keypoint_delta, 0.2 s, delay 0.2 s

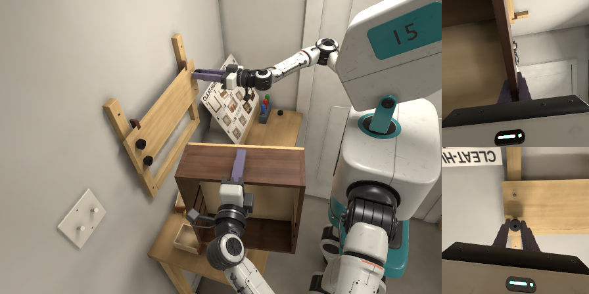R -152 566 981, -94 0 34, -34 -17 -93, 29. L -7 546 504, 18 0 98, 0 -100 0, 12. Base. Camera 1040, -8 70 71, 99 11 0

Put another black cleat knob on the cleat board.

R493500503490495472509505526 L501497500501511499501487500
